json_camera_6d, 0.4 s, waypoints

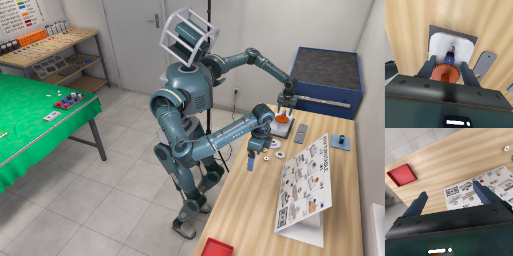R 249 118 1016, 3 79 61, 51 -54 67, 110. L 587 -101 1657, 3 78 62, 88 28 -39, 60. Base. Camera 1037, -3 -79 -61
{"right": {"position": [0.249, 0.118, 1.016], "rotation": [-0.857, -0.293, 0.424, 0.514, -0.541, 0.666], "gripper": 0.110}, "left": {"position": [0.587, -0.101, 1.657], "rotation": [0.475, -0.555, 0.683, 0.880, 0.277, -0.387], "gripper": 0.060}, "base": [0.000, 0.000, 0.000]}

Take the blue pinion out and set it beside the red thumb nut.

{"right": {"position": [0.249, 0.118, 1.016], "rotation": [-0.857, -0.293, 0.424, 0.514, -0.540, 0.666], "gripper": 0.110}, "left": {"position": [0.588, -0.091, 1.664], "rotation": [0.475, -0.555, 0.683, 0.880, 0.276, -0.387], "gripper": 0.039}, "base": [0.000, 0.000, 0.000]}
